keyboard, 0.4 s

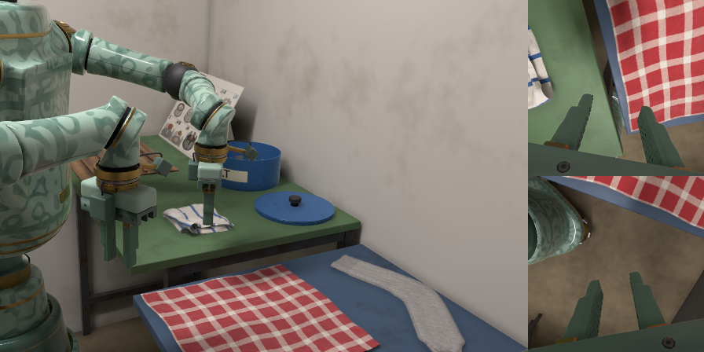R -202 400 743, 0 100 0, 89 0 -45, 30. L -88 435 1016, -1 100 0, 8 0 -100, 50. Base. Camera 537, 2 32 95, 100 -7 0

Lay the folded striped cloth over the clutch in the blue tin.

B 5 -8 -10.0
